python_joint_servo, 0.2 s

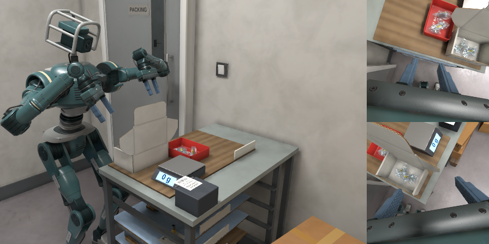R joints 72 52 -38 115 -101 100 24, 478 -220 278, 46 25 -85, 49 -87 0, 110. L joints 97 56 -64 131 -92 102 68, 395 194 280, 47 -5 -88, -9 -100 0, 42. Torso joints 381. Base. Camera 1394 -1063 664, -51 79 -32, 84 55 2
right.servo_j([1.248, 0.901, -0.664, 1.999, -1.756, 1.747, 0.412])
right.gripper.move(0.110)
left.servo_j([1.698, 0.971, -1.112, 2.288, -1.610, 1.776, 1.188])
left.gripper.move(0.042)
torso.move(0.381)
base.move(0.000, 0.000, 0.000)

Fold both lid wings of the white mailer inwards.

right.servo_j([1.259, 0.896, -0.663, 1.992, -1.751, 1.756, 0.412])
left.servo_j([1.702, 0.967, -1.104, 2.282, -1.603, 1.784, 1.186])
torso.move(0.358)
